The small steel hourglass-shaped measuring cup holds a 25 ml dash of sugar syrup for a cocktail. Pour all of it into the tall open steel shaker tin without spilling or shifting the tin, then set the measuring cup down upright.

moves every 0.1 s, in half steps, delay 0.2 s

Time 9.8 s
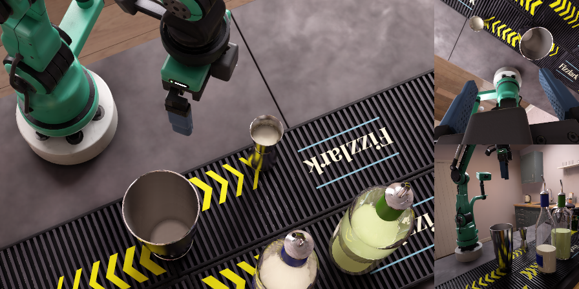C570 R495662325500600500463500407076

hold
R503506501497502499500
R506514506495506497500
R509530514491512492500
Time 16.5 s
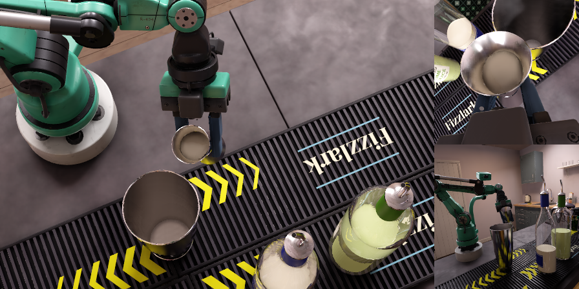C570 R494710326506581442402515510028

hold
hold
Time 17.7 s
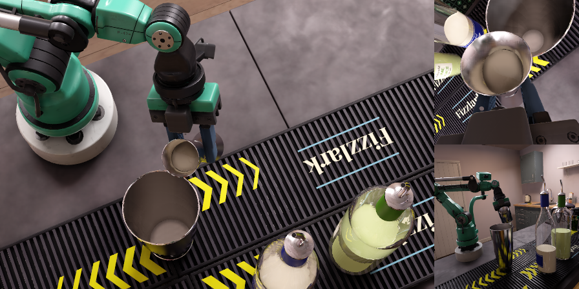C570 R492709324515589458404523514028

R504492505531502479500
R504492505531502479500
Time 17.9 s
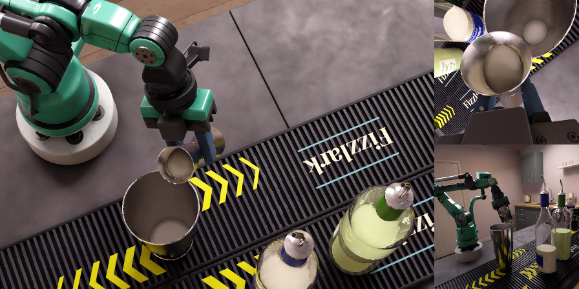C570 R492708323522592468406528518028

R504492505531502479500
R505490503532502476500
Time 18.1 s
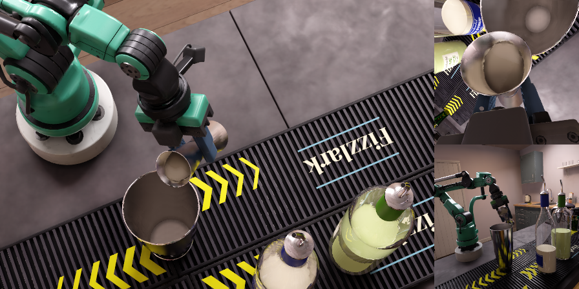C570 R493707324528593478408533522028

R505488503530500477500
R503486501530500477500
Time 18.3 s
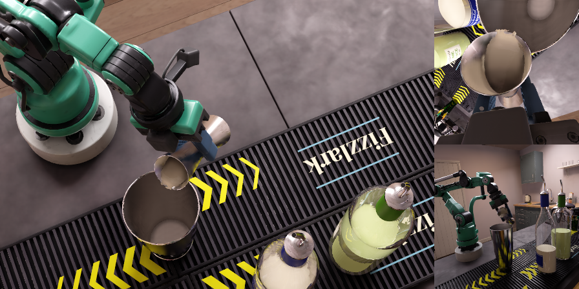C570 R493706324536593489411537527028

R502486499531502479500
R502484499531502479500
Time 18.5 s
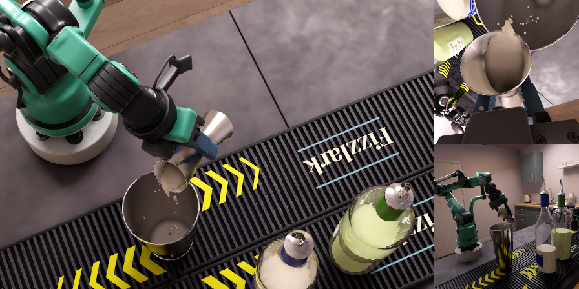C570 R494705325544590499415542532028

R499482498530502477500
R499482498532502476500
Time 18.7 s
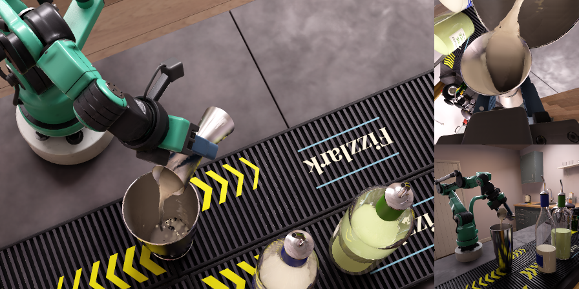C570 R494703324551586509418544538028

R499484496532502476500
R498482494530500477500
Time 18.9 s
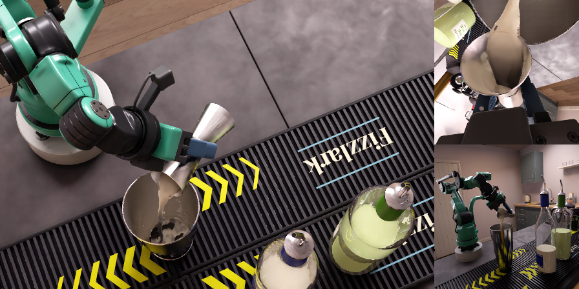C570 R494701324558579518423546543028

R498482494528500478500
R498482494528502478500
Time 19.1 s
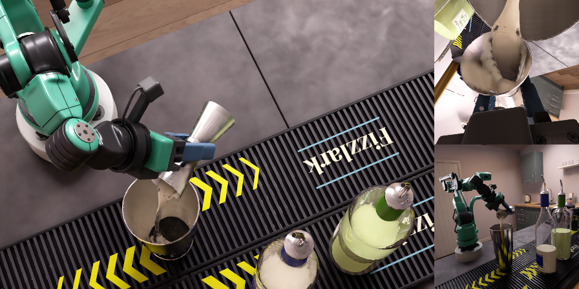C570 R493699324565571527427547549028

R496484493528502478500
R496486493525502481500
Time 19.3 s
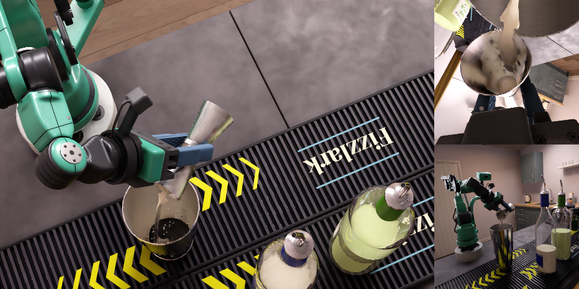C570 R493697323570562534431548554028

R496486493524502483500
R496488493521500487500
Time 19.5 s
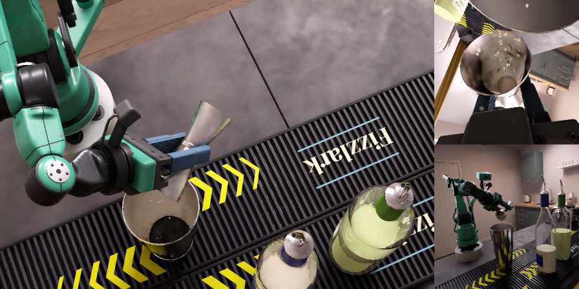C570 R493696322575553539435547560028

R496490493517500488500
R496492495515502489500
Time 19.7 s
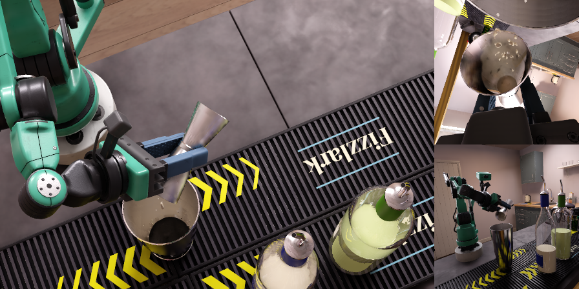C570 R492694322578545543438546564028

R496492495513502489500
R498494494510500492500
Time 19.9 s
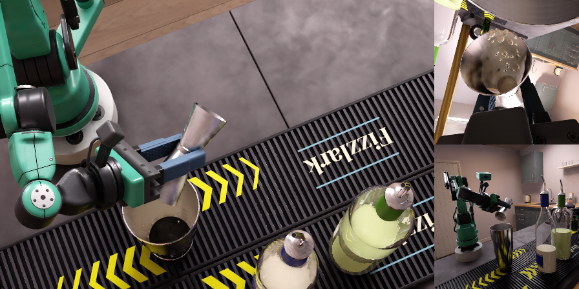C570 R492693321580539546440544567028

R499494496509500495500
R499496498505500496500
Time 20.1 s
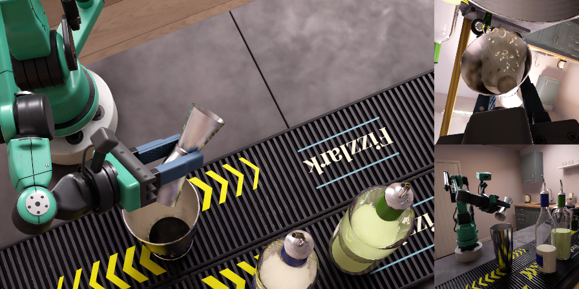C570 R491692320582534547442543569028

hold
hold
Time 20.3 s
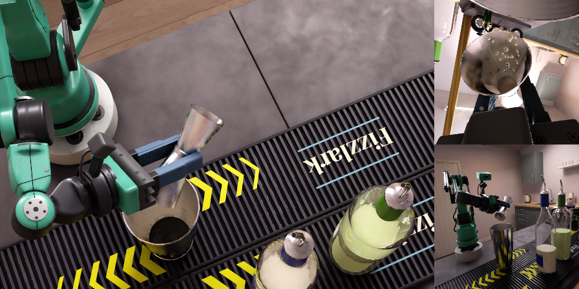C570 R491692320582531548443542571028

hold
R501504504493500504500
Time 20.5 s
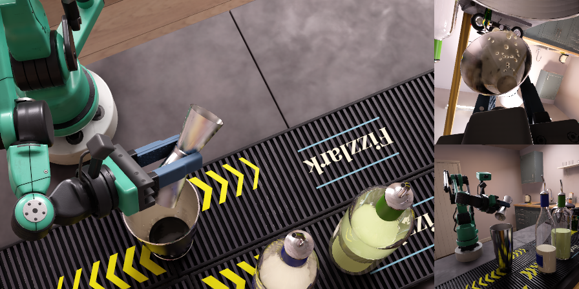C570 R491692320582530548443542571028

R504508507485500511500
R507512508478498516500
